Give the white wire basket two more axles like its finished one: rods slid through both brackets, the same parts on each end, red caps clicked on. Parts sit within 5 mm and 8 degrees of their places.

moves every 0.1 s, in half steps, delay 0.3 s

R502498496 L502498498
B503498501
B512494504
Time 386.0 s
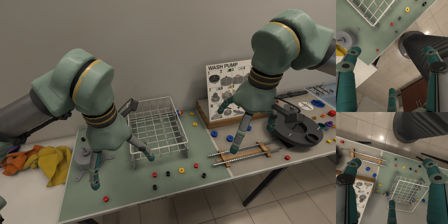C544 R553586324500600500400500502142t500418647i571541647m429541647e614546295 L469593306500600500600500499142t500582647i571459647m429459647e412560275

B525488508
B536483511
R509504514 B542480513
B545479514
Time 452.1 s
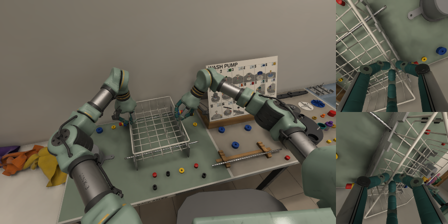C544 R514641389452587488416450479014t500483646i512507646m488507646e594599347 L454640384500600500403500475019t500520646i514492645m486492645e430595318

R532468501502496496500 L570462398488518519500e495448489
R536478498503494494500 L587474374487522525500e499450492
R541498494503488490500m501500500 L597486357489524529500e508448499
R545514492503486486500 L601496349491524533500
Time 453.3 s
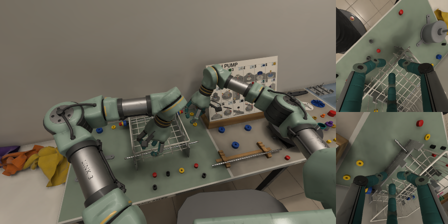C544 R532643388470594486414467460026t500479647i519511647m482511647e601594347 L485632337463593496407463501033t500525647i522488646m479487646e439575322

R533522491507486489500 L551590497505504531500e625536555
R525516492507490491500 L547602515505502531500
R517510494505494494500 L538604522505502529500
L532598523506502525500
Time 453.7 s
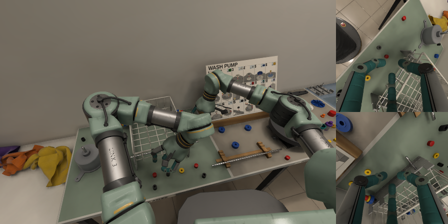C544 R541650387481597488417478449026t500479647i519511647m482511647e605594347 L495641328447585500415447505033t500525647i522488646m479487646e458577333

L517584516504502519500
L505568511
L498544504
hold
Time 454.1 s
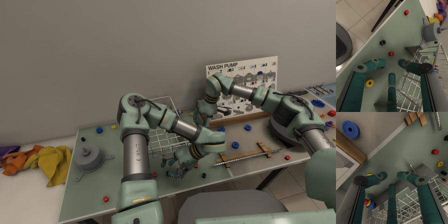C544 R544652386485598490419482445026t500479647i519511647m482511647e607594347 L501656331434575503425434504033t500525647i522488646m479487646e476585340

hold
hold
hold
hold
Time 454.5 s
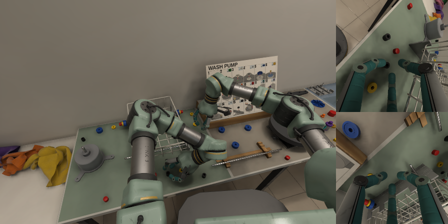C544 R544653386485598490419483444026t500479647i519511647m482511647e607594347 L502665332431572504428431504033t500525647i522488646m479487646e481591341

hold
L498500498
L496500500
hold
L498500500
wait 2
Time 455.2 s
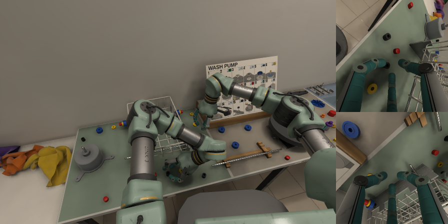C544 R544653386485598490419482445026t500479647i519511647m482511647e607594347 L501666333431572504428431504033t500525647i522488646m479487646e481591341

hold
L496510498
L490522497
L488528497
L488528497
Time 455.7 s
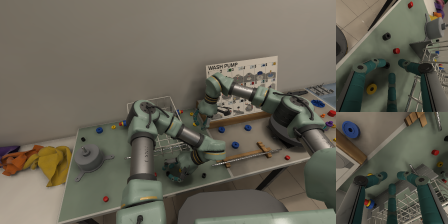C544 R544653386485598490419482445026t500479647i519511647m482511647e607594347 L501666333431572504428431504033t500525647i522488646m479487646e480592341

hold
hold
L498502498
hold
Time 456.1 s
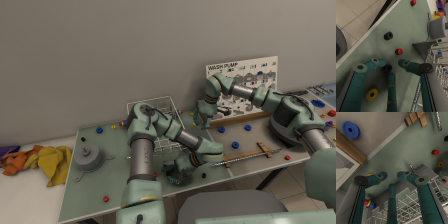C544 R544653386485598490419482445026t500479647i519511647m482511647e607594347 L499670333431572504428431504033t500525647i522488646m479487646e480594341

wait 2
Rt500496500i503501500m497502500 L500500498t500496500i497501500m503502500
L498502498t500495500i492504500m508505500
Ri502501500m497501500 Lt500495500i496502500m505503500
R500496496500498498500 L498498498t500495500i496502500m504502500
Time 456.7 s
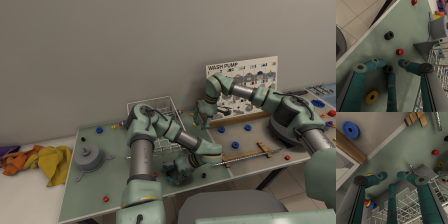C544 R544653386485598490419482445026t500479647i519511647m482511647e607594347 L499671333431572504428431504033t500525647i522488646m479487646e479595341

R495488487502486496500 L500490498t500495500i496502500m503502500
R488478477507470495500 L502480498t500498499i496502498m504502498
R480464462513448491500 L503454494498500498500t500497498i494504497m507504497
R473452449519430488500 L499428488495502491500i494503497
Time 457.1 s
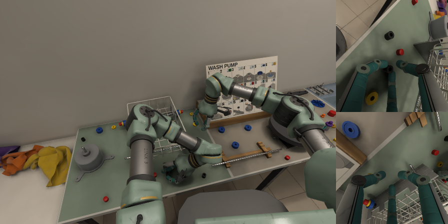C544 R544653386486598490419483444033t500475647i521512647m479512647e607594347 L499672333431572504428431504021t500519647i516490646m484491646e479596341

R466440436525412488500 L492400479488504483500m506502497
R463432426529402489500 L482384474482504474500
R460432422533394493500 L466382477481502468500
R460434418535392495500 L449388483482498462500
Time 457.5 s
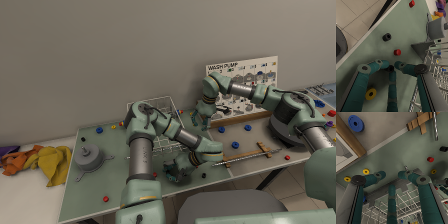C544 R542650383490599492429487431033t500475647i521512647m479512647e606589347 L499668333431572503428431504016t500515645i515493646m486493646e478592340

R458442413534392501500 L426398497488492455500
R457452411536392506500e515472493 L404406511493486449500
R455466405535394512500 L383416523500480444500
R454480401535396515500 L370428531506476442500
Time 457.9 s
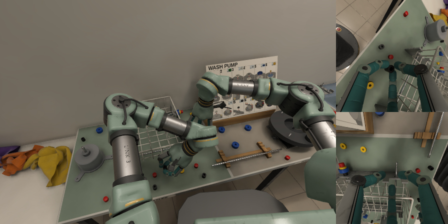C544 R536639371496600507480506402033t500475647i521512647m479512647e605579345 L495650329444583497418444511014t500514645i515493646m486494645e462580335

R452498397532400521500 L368444535512474443500
R448514392530404525500 L372462538518474443500
R447534390525410529500 L382482537521476446500
R447546390523414532500 L392502534525480448500
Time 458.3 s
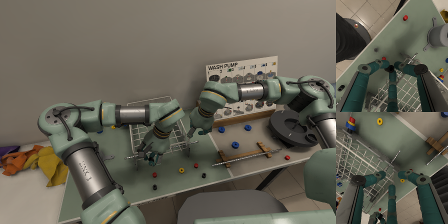C544 R528633358484596521535525410033t500475647i521512647m479512647e608575344 L480637332471595491404471505014t500514645i515493646m486494645e431575315

R442558394521418536500 L403524529529486451500
R438566397518422540500 L413544526535490453500
R431572405518426542500 L424564521539494454500
R426578414518428546500 L434582518541498456500
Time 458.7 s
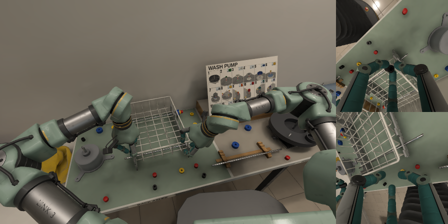C544 R519636341460589521569544442033t500475647i521512647m479512647e611582345 L462633338502600498400502491014t500514645i515493646m486494645e411582290

R418582432517434550500 L442598514545504456500
R416584452515442552500 L450606513546506458500
R421580468511452547500e489624473 L458602514542506464500
R428574479510462541500e482598474 L465592511537506472500
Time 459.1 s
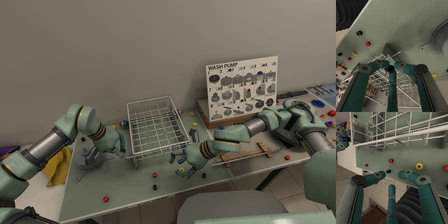C544 R509646328438578510574562474033t500475647i521512647m479512647e611601346 L451640342524596514404526489014t500514645i515493646m486494645e403593269

R441564486507474531500e476570480 L477574510526504480500
R457556490504484520500 L487558505517502490500
R475536493 L498536502
R488520495 L502518500
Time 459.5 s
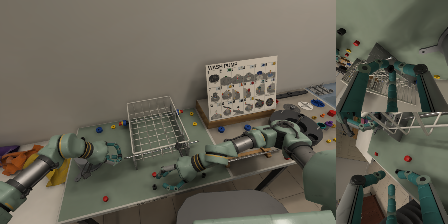C544 R494659319419558491558582503033t500475647i521512647m479512647e610622342 L443658345547581535413549502014t500514645i515493646m486494645e401597257

hold
hold
hold
hold
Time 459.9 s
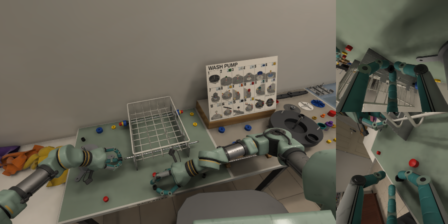C544 R488666318415551486550586508033t500475647i521512647m479512647e607629340 L441665346551576540416553506014t500514645i515493646m486494645e401598256

hold
hold
L506496499
hold
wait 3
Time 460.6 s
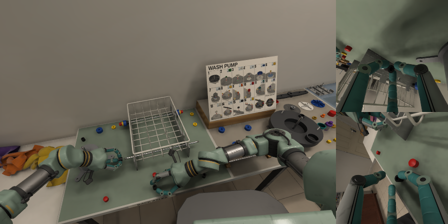C544 R488667318415550486550586508033t500475647i521512647m479512647e607629340 L441666346551576540415553506014t500514645i515493646m486494645e401598256

R496506496502498502500
R491516493
R487524493
R488522495
R492514495
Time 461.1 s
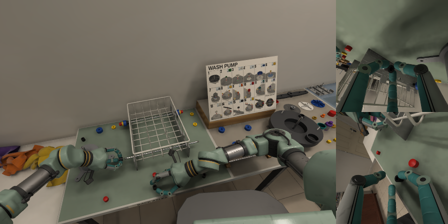C544 R488667318415550486549587508033t500475647i521512647m479512647e607630340 L442666346551576540415553507014t500514645i515493646m486494645e401598256

hold
hold
hold
hold
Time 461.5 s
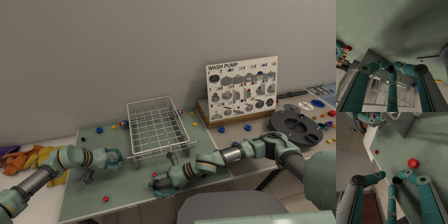C544 R486671318414550485549587509033t500475647i521512647m479512647e605632339 L442666346551576540415553507014t500514645i515493646m486494645e401598256

R500498498t500506500i496498500m504498500
R500500498
Rt500506500i495498500m504498500
Rt500505500i495497500m505497500
R502490498t500504500i496497500
R508478499t500503498i496498498m504498498
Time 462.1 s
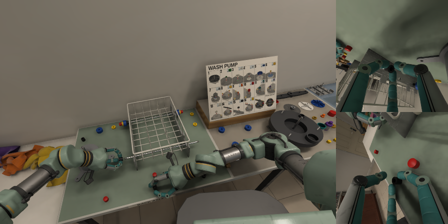C544 R485671318414550485549587509026t500479647i519511647m481511647e604633339 L442666346551576540415553507014t500514645i515493646m486494645e401598256

R520452504503504492500t500505497i493497496m507496496
R537430510506510482500t500500501i498500500m503499500e512434525
R559406518509518469500t500499502i498500501e510390537
R576390526512526457500e506346543
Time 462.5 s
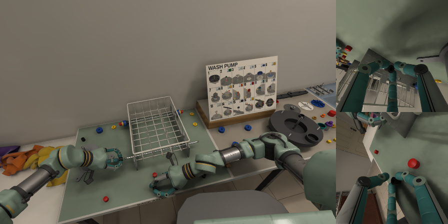C544 R485671318414550485549587509018t500484647i515508647m484509647e604633339 L442666346551576540415553507014t500514645i515493646m486494645e401598256

R589380533513534447500i496500500m503500500e498306540
R597380536512540441500i496500499m504500499
R601390538508550437500
R602404542503560434500i496499498
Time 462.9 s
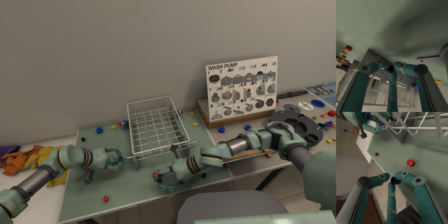C544 R493659321421561494560579508017t500485647i515508648m485508647e607619344 L442666346551576540415553507014t500514645i515493646m486494645e401598256

R600424544494574435500i495499498m505499498
R600444548488586439500i495499498
R596466550481598446500i495499498
R591484551475608451500i495499497m506499497
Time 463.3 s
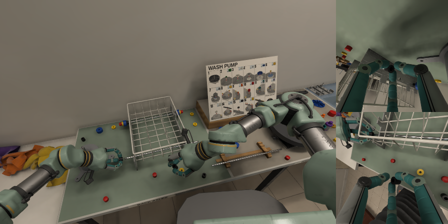C544 R508643328445583514583556493016t500485647i515508648m485508648e605587347 L442666346551576540415553507014t500514645i515493646m486494645e401598256

R585502553470614459500
R581516552465618466500i494500497
R575526554464618476500
R571532557461620484500m506499498
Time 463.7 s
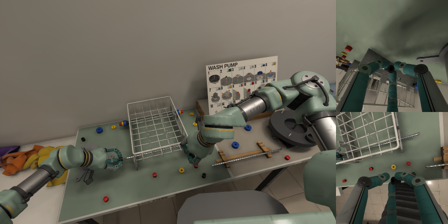C544 R522637335478595524584531455016t500485647i515508648m485508648e600570343 L442666346551576540415553507014t500514645i515493646m486494645e401598256

R566536561463622492500i493500498
R560540564464622498500
R552544567467622505500
R543548569473622511500i493499497m507499497
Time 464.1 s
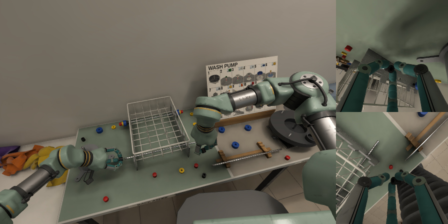C544 R536640344508599506536503407016t500485647i515508647m486508647e602572344 L442666346551576540415553507014t500514645i515493646m486494645e401598256

R533552572478624518500i492499497
R525554571484624521500
R517556570490618521500
R514554566496612520500m508498497
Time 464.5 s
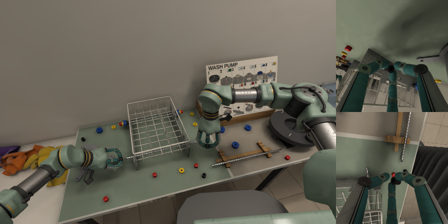C544 R544646353505599485479486403016t500485647i514508647m486508647e611583346 L442666346551576540415553507014t500514645i515493646m486494645e401598256

R511550555498596518500
R508544545500580516500i491499497
R503540530501556512500
R500538518501536508500i491498497
